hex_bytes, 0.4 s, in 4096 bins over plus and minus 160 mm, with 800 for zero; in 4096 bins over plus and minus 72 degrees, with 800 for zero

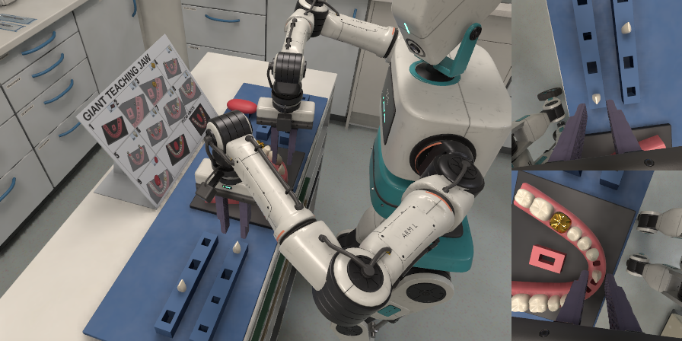R 70 692 743, -1 100 0, 99 1 -14, 27. L -42 672 506, 0 100 0, -95 0 31, 32. Base. Camera 799, 0 70 71, 100 0 0

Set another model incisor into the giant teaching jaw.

C9877C7B67FB7FC843C03800800800800800800C07800800800
